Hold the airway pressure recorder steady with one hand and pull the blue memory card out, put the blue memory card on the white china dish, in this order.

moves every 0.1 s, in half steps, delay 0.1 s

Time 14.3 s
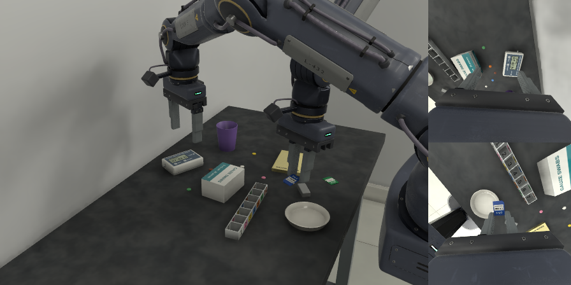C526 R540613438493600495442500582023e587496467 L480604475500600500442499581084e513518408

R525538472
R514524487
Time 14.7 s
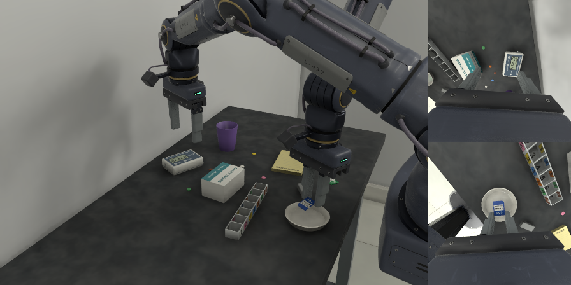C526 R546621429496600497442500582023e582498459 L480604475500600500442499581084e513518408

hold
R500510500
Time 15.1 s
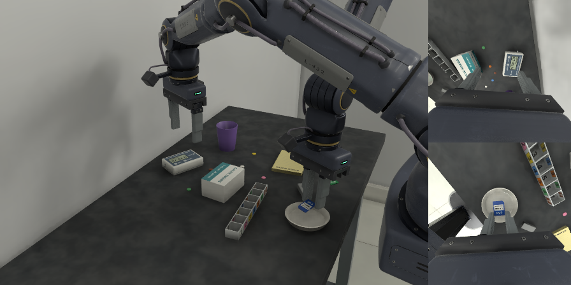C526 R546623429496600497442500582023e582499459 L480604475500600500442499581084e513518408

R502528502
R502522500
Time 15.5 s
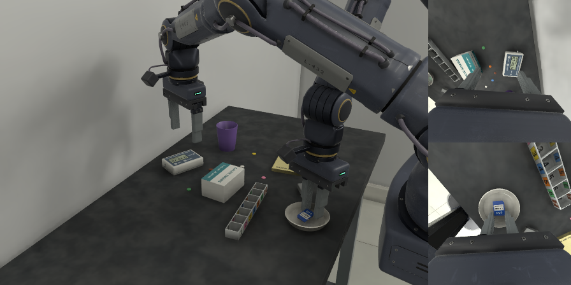C526 R546629429496600497442500582023e578502457 L480604475500600500442499581084e513518408

R502506500
R502502500
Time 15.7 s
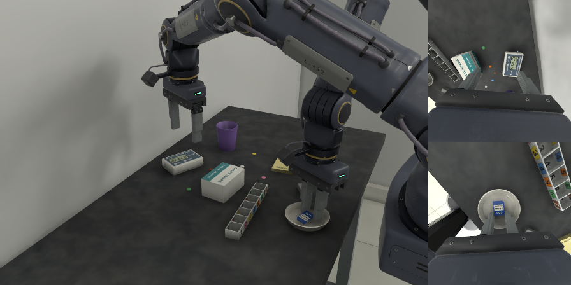C526 R546630429496600497442500582023e578503456 L480604475500600500442499581084e513518408

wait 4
R504500501
hold
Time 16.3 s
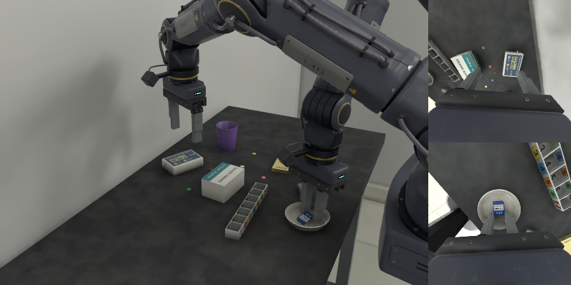C526 R546630429496600497442500582023e577503456 L480604475500600500442499581084e513518408

hold
hold
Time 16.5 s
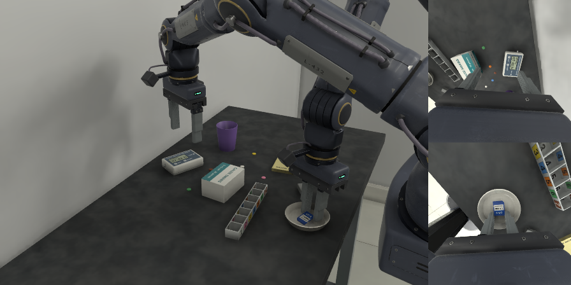C526 R546630429496600497442500582023e577503456 L480604475500600500442499581084e513518408

R502500500500500500511
hold
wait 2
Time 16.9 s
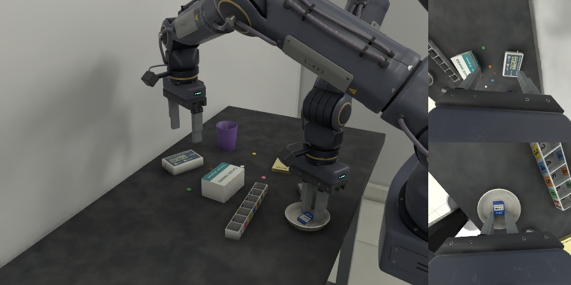C526 R546630429496600497442500582023e577503456 L480604475500600500442499581084e513518408

R502496500
R502478500
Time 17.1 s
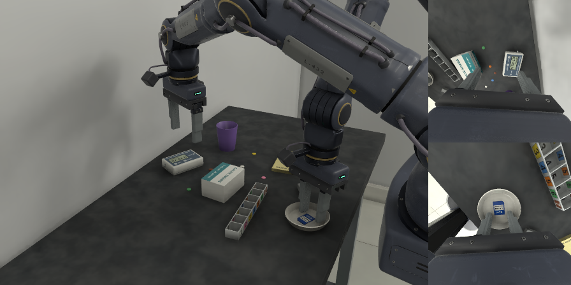C526 R546630429496600497442500582034e577503456 L480604475500600500442499581084e513518408

R504458499500500502540
R509434502500500502540
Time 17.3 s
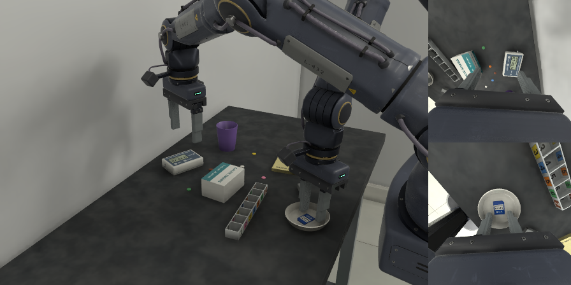C526 R546629429496600497442500582034e578502457 L480604475500600500442499581084e513518408

R517418502500500500532
R525414503e559452536
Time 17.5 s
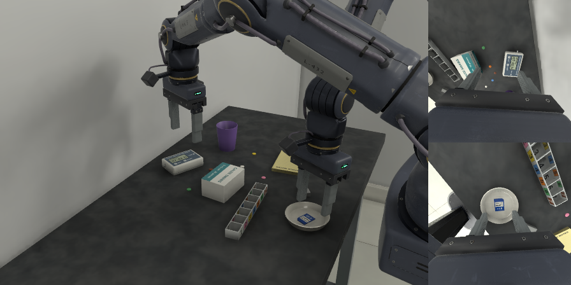C526 R547623430495600497442499582063e582498458 L480604475500600500442499581084e513518408

R534422505 Le495506497
R534434507
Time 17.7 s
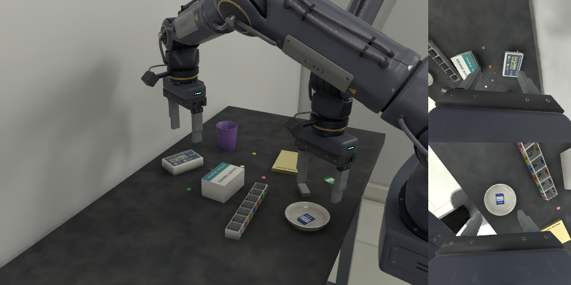C526 R549614430495600497442500582080e589493461 L480604475500600500442499581084e513518408

R532450505
R521472502
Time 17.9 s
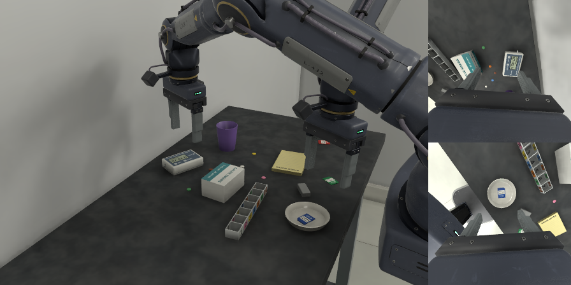C526 R552608430495600497442500582080e595488464 L480604475500600501442499581084e512519407

R508490500
hold
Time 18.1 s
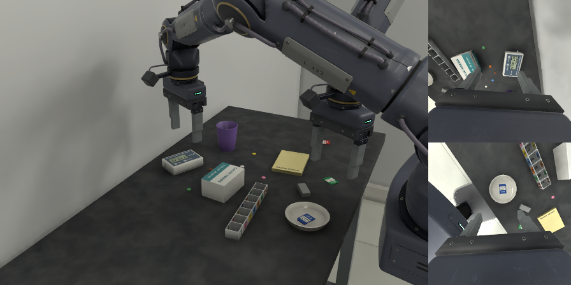C526 R555603431495600497442500582080e599486465 L480604475500600500442499581084e512519407

hold
hold
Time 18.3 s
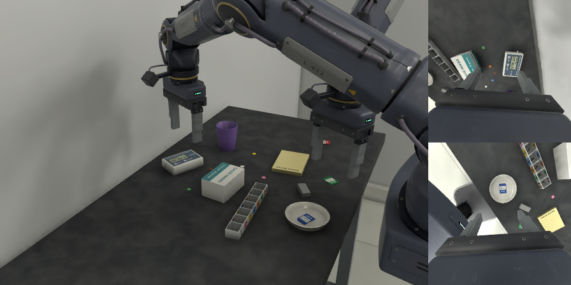C526 R555603431496600497442500582080e599486465 L480604475500600500442499581084e512519407

hold
hold
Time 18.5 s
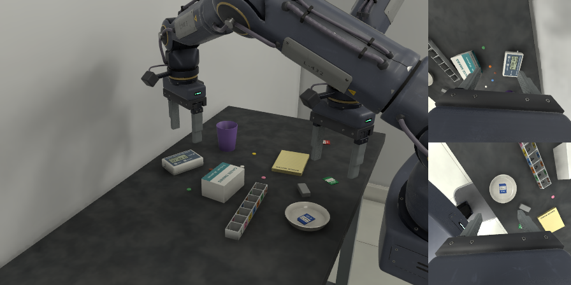C526 R555603431496600497442500582080e599486465 L480604475500600500442499581084e512519407

hold
hold
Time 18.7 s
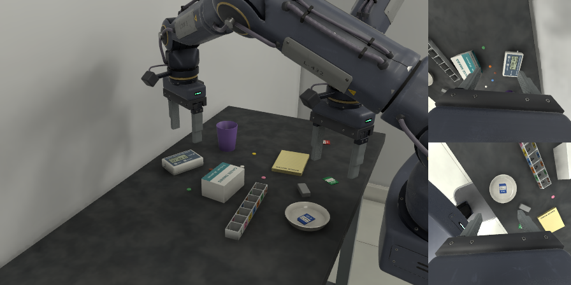C526 R555603431496600497442500582080e599486465 L480604475500600500442499581084e512519407

hold
hold
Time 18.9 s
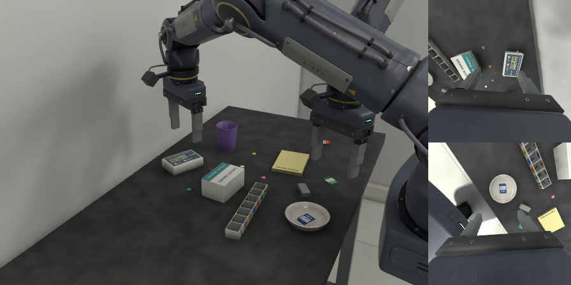C526 R555603431496600497442500582080e599486465 L480604475500600500442499581084e512519407

hold
hold
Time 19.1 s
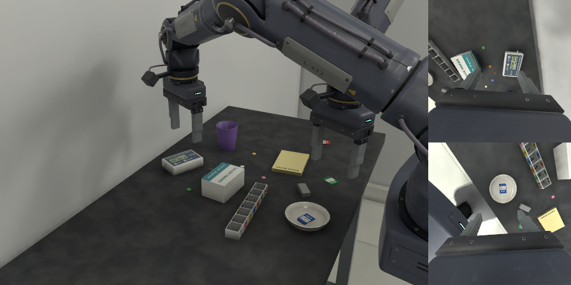C526 R555603431496600497442500582080e599486465 L480604475500600500442499581084e512519407

done
